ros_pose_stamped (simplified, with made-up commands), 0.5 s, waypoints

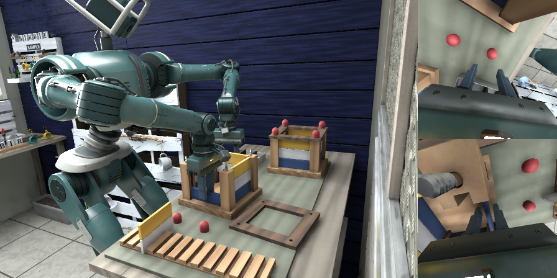R 411 -65 61, 0 0 -100, -13 -99 0, 26. L 364 199 65, 0 0 -100, -99 -11 0, 43. Base. Camera 820 -773 451, -47 84 -27, 88 47 -6
right_pose: {position: {x: 0.4109, y: -0.0645, z: 0.0607}, orientation: {x: -0.998, y: 0.067, z: -0.002, w: 0.000}}
right_gripper: {position: 0.0260}
left_pose: {position: {x: 0.3638, y: 0.1987, z: 0.0647}, orientation: {x: -0.744, y: 0.668, z: 0.000, w: 0.002}}
left_gripper: {position: 0.0431}
base: {forward: 0.0000, left: 0.0000, turn_left: 0.000}

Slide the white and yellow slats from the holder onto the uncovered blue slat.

right_pose: {position: {x: 0.4092, y: -0.0734, z: 0.1680}, orientation: {x: -0.995, y: 0.098, z: -0.003, w: 0.001}}
left_pose: {position: {x: 0.3642, y: 0.1988, z: 0.0647}, orientation: {x: -0.744, y: 0.668, z: 0.000, w: 0.002}}
base: {forward: 0.0001, left: 0.0000, turn_left: 0.000}
